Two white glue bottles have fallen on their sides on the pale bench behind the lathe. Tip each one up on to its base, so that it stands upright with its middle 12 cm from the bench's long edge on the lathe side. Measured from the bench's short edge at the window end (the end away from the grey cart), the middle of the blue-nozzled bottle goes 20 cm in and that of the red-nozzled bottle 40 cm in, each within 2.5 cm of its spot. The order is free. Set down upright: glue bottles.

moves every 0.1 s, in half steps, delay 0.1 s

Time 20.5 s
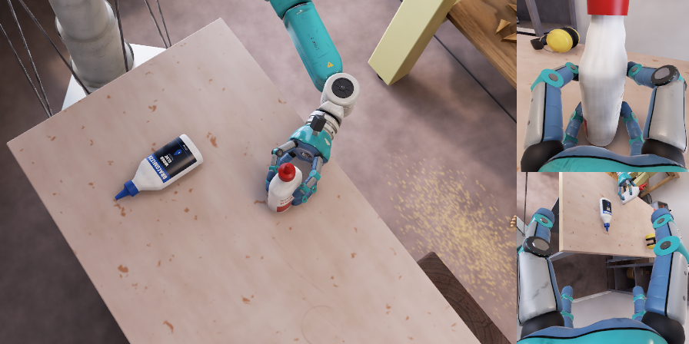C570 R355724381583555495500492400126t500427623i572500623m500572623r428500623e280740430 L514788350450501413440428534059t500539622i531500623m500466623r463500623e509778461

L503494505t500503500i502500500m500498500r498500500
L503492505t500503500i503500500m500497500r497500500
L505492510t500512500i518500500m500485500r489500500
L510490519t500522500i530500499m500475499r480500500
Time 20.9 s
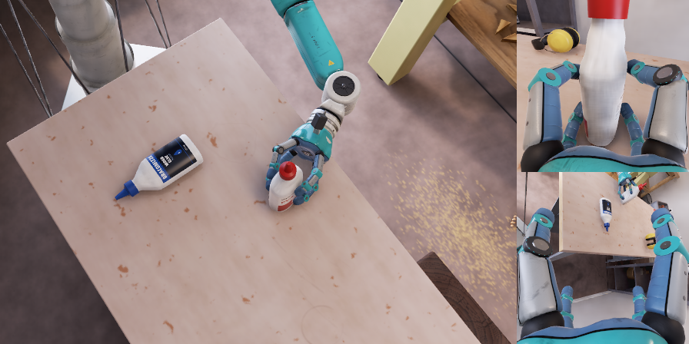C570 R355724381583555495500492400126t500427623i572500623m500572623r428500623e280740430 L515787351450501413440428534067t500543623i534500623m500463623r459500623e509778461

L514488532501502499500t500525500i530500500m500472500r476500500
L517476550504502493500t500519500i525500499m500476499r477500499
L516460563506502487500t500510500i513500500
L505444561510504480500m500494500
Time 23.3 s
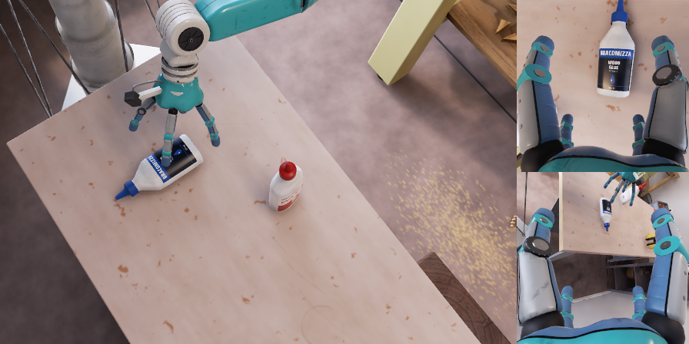C570 R355724381583555495500492400126t500427623i572500623m500572623r428500623e280740430 L464773371490589456401497516126t500573623i573500623m500428623r427500623e532732429

L464510519500496470500
L470508519500496473500e444520442
L477506514500496479500e453502450
L488502508499498489500e476496473
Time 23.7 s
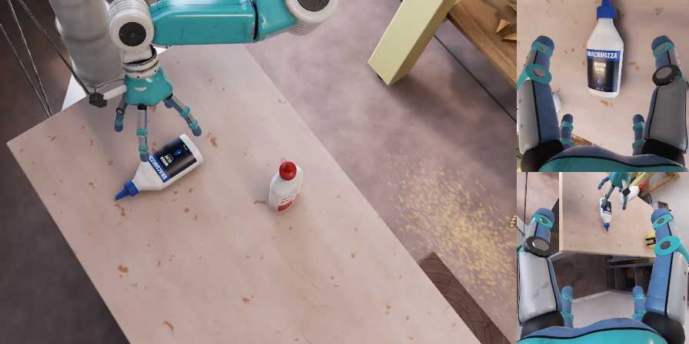C570 R355724381583555495500492400126t500427623i572500623m500572623r428500623e280740430 L456776374513589456403520513126t500573623i573500623m500428623r427500623e519739414

hold
hold
L500496503500500500500
hold
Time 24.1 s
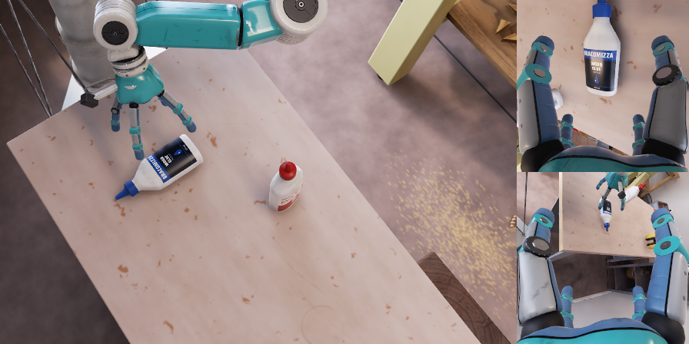C570 R355724381583555495500492400126t500427623i572500623m500572623r428500623e280740430 L455777375518588456404525512126t500573623i573500623m500428623r427500623e516739410

hold
hold
hold
L500500500
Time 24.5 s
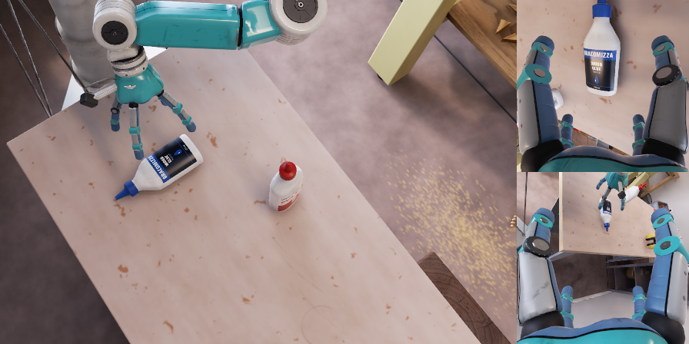C570 R355724381583555495500492400126t500427623i572500623m500572623r428500623e280740430 L455777375518588456404526512126t500573623i573500623m500428623r427500623e516739410

L501500501
hold
hold
hold
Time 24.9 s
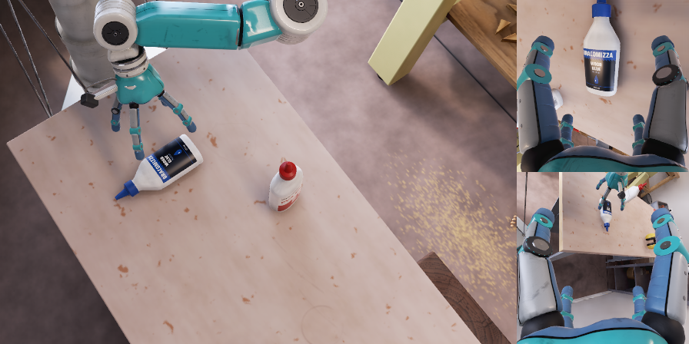C570 R355724381583555495500492400126t500427623i572500623m500572623r428500623e280740430 L455777375518588456404526512126t500573623i573500623m500428623r427500623e516739410

L505510491509500502500e504486498
L510522480520498505500e507474495
L513536471526496507500e507484498
L517548467529496510500
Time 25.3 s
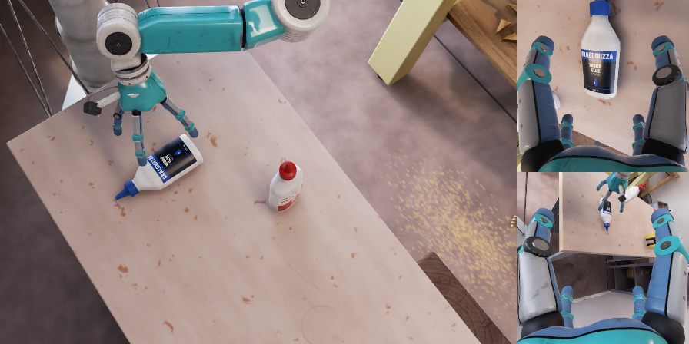C570 R355724381583555495500492400126t500427623i572500623m500572623r428500623e280740430 L456780373517591463404523513126t500573623i573500623m500428623r427500623e517736410

L517554469527498508500
L514554475522498506500
L509548484513500504500
L507534490
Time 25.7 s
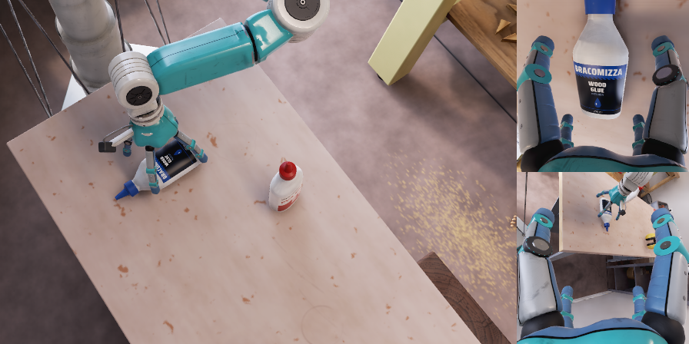C570 R355724381583555495500492400126t500427623i572500623m500572623r428500623e280740430 L459792367512598483402515514126t500573623i573500623m500428623r427500623e516738410

L504518496
hold
hold
hold
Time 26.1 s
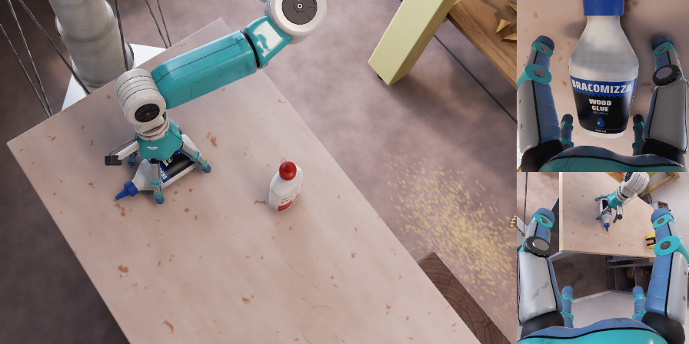C570 R355724381583555495500492400126t500427623i572500623m500572623r428500623e280740430 L460797365511598484402514515126t500573623i573500623m500428623r427500623e516740410

Lt500491500i491500500m500508500r509500500
Lt500488500i488500500m500512500r512500500
Lt500489500i489500500r511500500
Lt500492499i489500499m500509499r511500499
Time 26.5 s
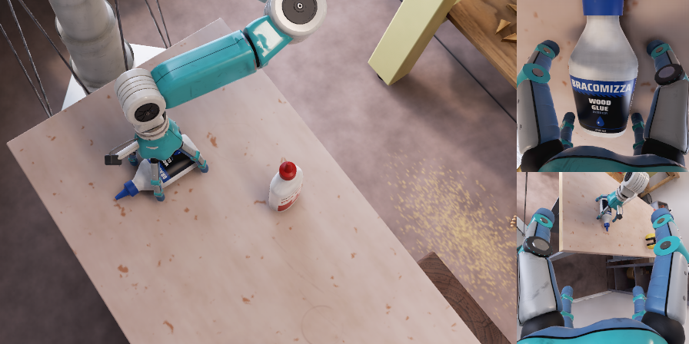C570 R355724381583555495500492400126t500427623i572500623m500572623r428500623e280740430 L460797365511598484402514515117t500565624i565500624m500435624r434500624e516740410

Lt500494500i489500500m500510500r511500500
Lt500495500i489500500m500511500r511500500
Lt500494500i488500500m500511500r512500500
Lt500493500i501500500m500499500r499500500
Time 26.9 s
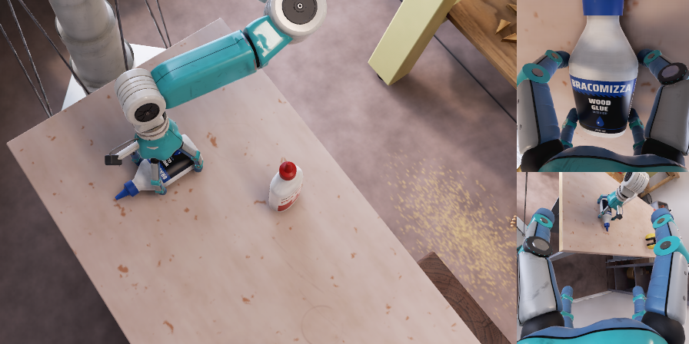C570 R355724381583555495500492400126t500427623i572500623m500572623r428500623e280740430 L460797365511598484402514515096t500556623i553500623m500446624r446500623e516740410

Lt500501500i499500500m500501500r502500500
Lt500494501i482500499m500518499r518500499
Lt500482499i466500493m500535494r534500494
Lt500473497i458500488m500543489r543500489
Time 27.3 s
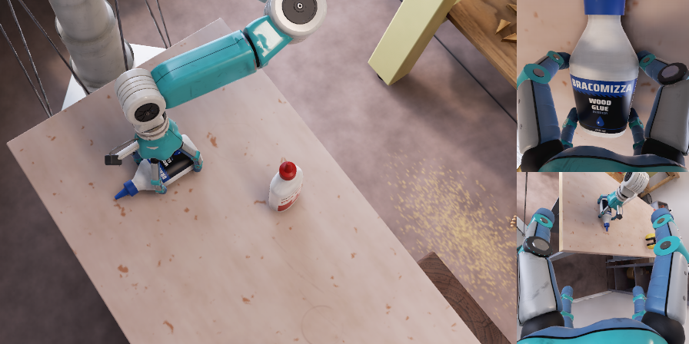C570 R355724381583555495500492400126t500427623i572500623m500572623r428500623e280740430 L460797365511598484402514515093t500554624i551500623m500448623r448500623e516740410

Lm500541489
Li460500489
hold
hold
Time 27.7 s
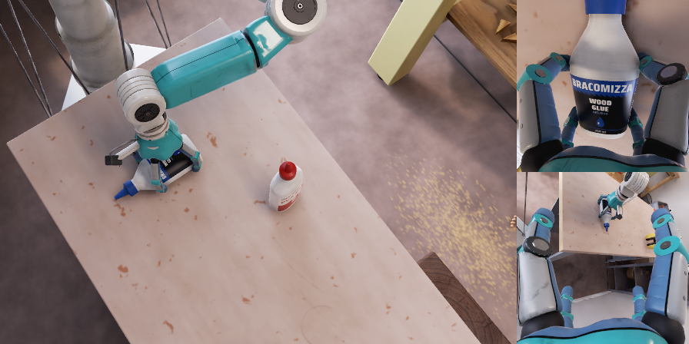C570 R355724381583555495500492400126t500427623i572500623m500572623r428500623e280740430 L460797365511598484402514515088t500552623i548500623m500450623r450500623e516740410

L503488500500502508500
L504480498499504516500
L508472497497506524500
L511466497497510530500
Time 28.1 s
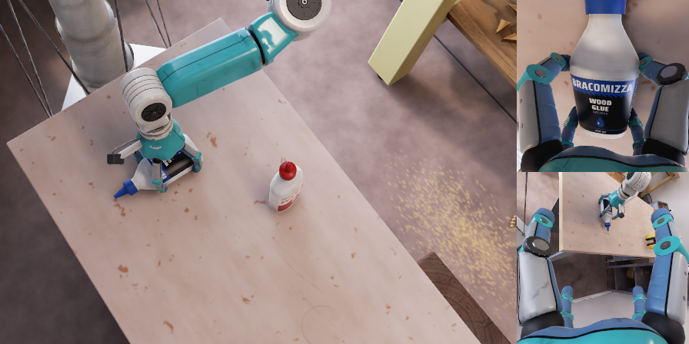C570 R355724381583555495500492400126t500427623i572500623m500572623r428500623e280740430 L460795365505599484402508516088t500552623i548500623m500450623r450500623e518738412

L515462498496510534500
L516464501495510536500
L516466503495510536500
L516468506493508534500
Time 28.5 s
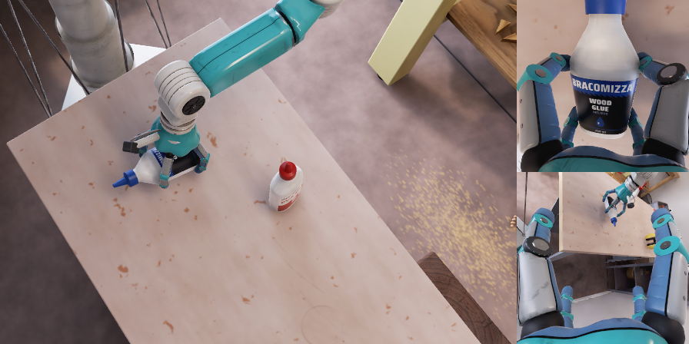C570 R355724381583555495500492400126t500427623i572500623m500572623r428500623e280740430 L463789364479596482404484524088t500552623i548500623m500450623r450500623e528733421

L519470509491508535500
L521474513489508536500
L522476517488506535500e527494562
L522478520488506535500e523498561
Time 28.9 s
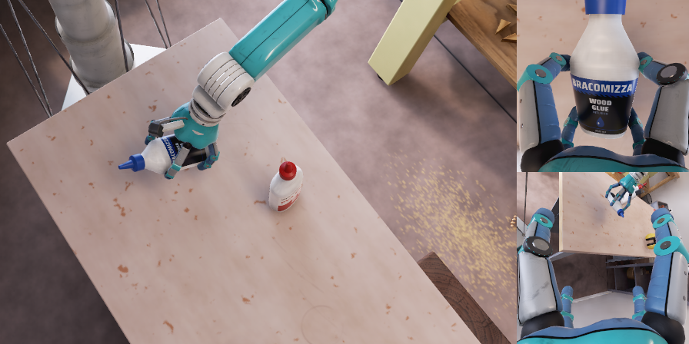C570 R355724381583555495500492400126t500427623i572500623m500572623r428500623e280740430 L466783365453586478414461532088t500552623i548500623m500450623r450500623e536728433

L522480523486504533500e520500564
L523484526485504532500
L523488531483502533500
L524490533482502532500
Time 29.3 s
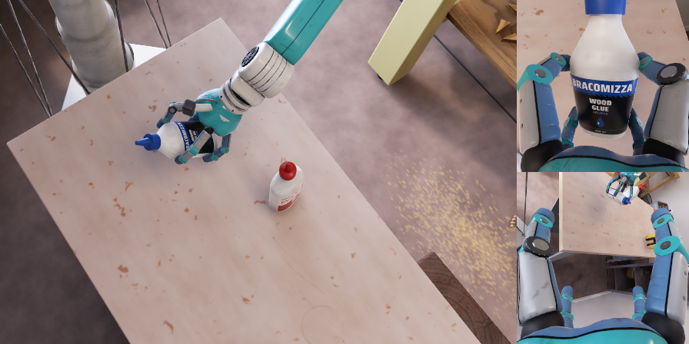C570 R355724381583555495500492400126t500427623i572500623m500572623r428500623e280740430 L470778370432568473427444540088t500552623i548500623m500450623r450500623e540729447

L523494534482502532500
L523498534482500532500
L525502535482500532500
L523506537482500532500
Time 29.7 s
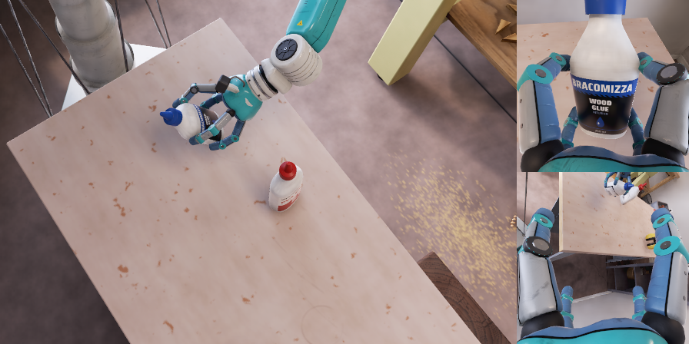C570 R355724381583555495500492400126t500427623i572500623m500572623r428500623e280740430 L475777377418545465443434549088t500552623i548500623m500450623r450500623e539741464

L523512537482498532500
L522518538483498531500
L520520537485496529500
L519520533487496526500
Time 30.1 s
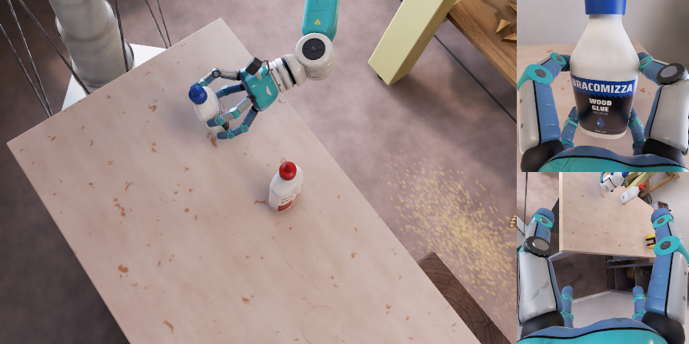C570 R355724381583555495500492400126t500427623i572500623m500572623r428500623e280740430 L481780385410519460460429558088t500552623i548500623m500450623r450500623e530756478

L514520526491498522500
L511514518494498516500
L505506510496500507500
hold
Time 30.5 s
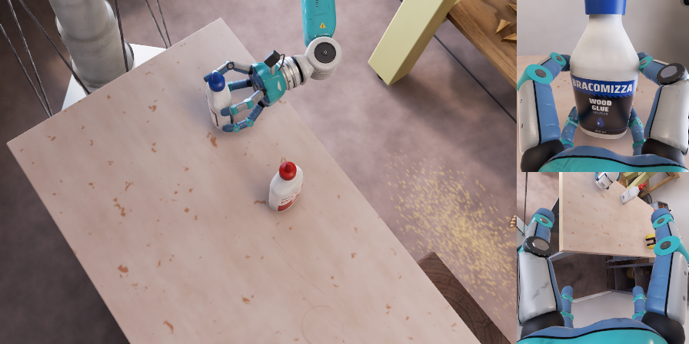C570 R355724381583555495500492400126t500427623i572500623m500572623r428500623e280740430 L485784391410500457470428562088t500552623i548500623m500450623r450500623e522764483

L499498501
hold
hold
L500502500
L500506500
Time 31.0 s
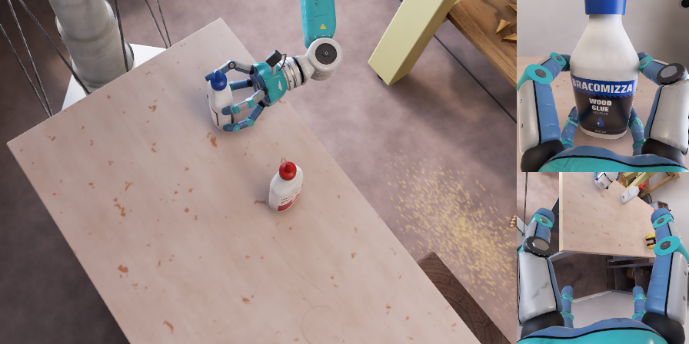C570 R355724381583555495500492400126t500427623i572500623m500572623r428500623e280740430 L485784391410499457471428563088t500552623i548500623m500450623r450500623e522765483

L499508501
L500508503
L500508503
L499508501
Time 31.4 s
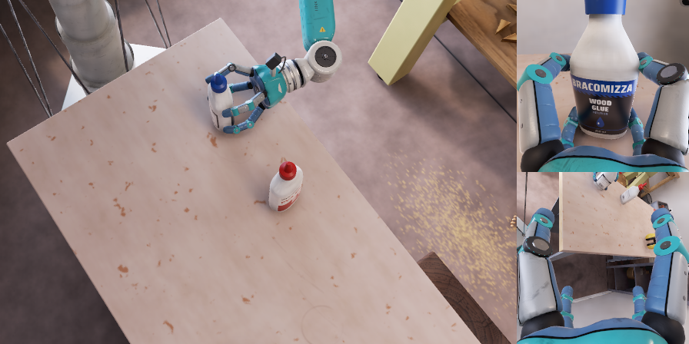C570 R355724381583555495500492400126t500427623i572500623m500572623r428500623e280740430 L485787391410499457471428563088t500552623i548500623m500450623r450500623e521766483

L500508500
L501496501
hold
hold
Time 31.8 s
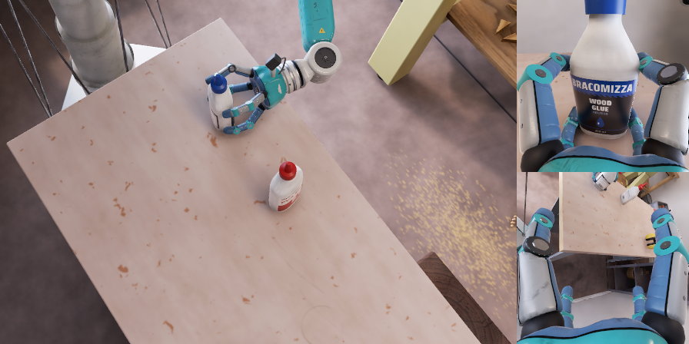C570 R355724381583555495500492400126t500427623i572500623m500572623r428500623e280740430 L485788391410499457471428563088t500552623i548500623m500451623r450500623e521766482

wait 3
Lt500480499i467500493m499533494r533500494
L501498501t500492500i487500499m500513499r513500499
L503496503t500501500i501500500m500499500r499500500
L504496504t500502500i502500500m500498500r498500500
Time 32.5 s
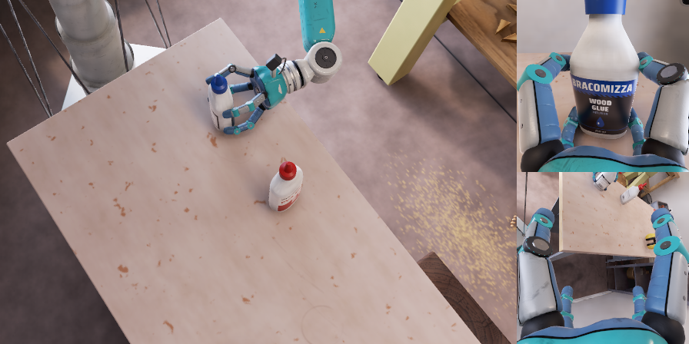C570 R355724381583555495500492400126t500427623i572500623m500572623r428500623e280740430 L485788391410499457471428563089t500553623i549500623m500450623r449500623e521766482

L504494504t500503500i502500500m500498500r498500500
L507492504t500503500i503500500m500497500r497500500
L519490509t500511500i513500500m500490500r490500501
L533488517t500516499i520500500m500481499r480500499
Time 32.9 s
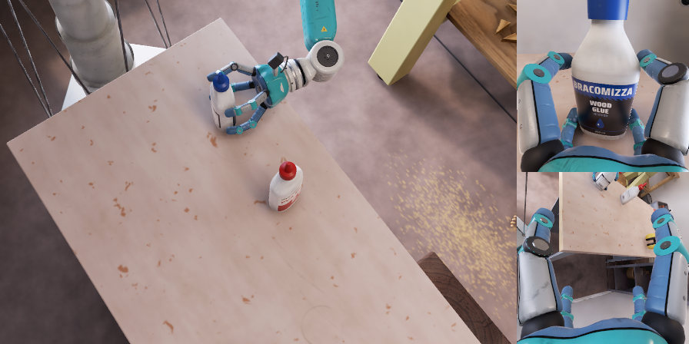C570 R355724381583555495500492400126t500427623i572500623m500572623r428500623e280740430 L486787392410499457471428563097t500556623i551500623m500446623r445500623e521766483

L548480524t500512500i518500500m500483500r481500499
L561468531r490500499
L568456534t500503500r499500501
L568446534t500501500
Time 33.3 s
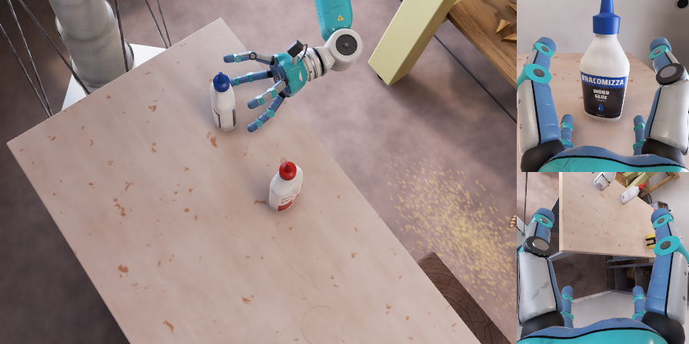C570 R355724381583555495500492400126t500427623i572500623m500572623r428500623e280740430 L496783397410499457471428563126t500571623i572500623m500427623r425500622e524761486

L560442529m500501500r502500501
L548444524
L535452518
L526460513
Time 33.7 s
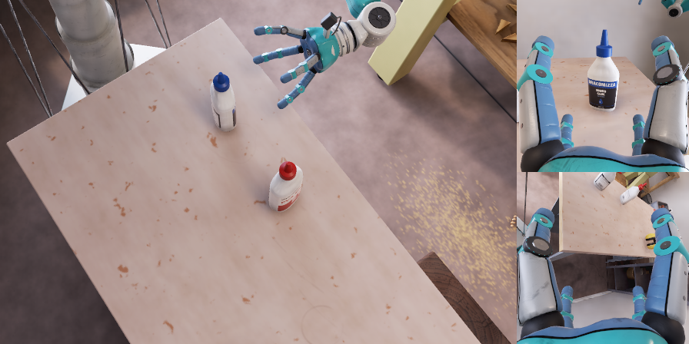C570 R355724381583555495500492400126t500427623i572500623m500572623r428500623e280740430 L509771403410499457470428563126t500573623i573500623m500428623r427500623e529753490

L513476506
hold
L500498500
hold
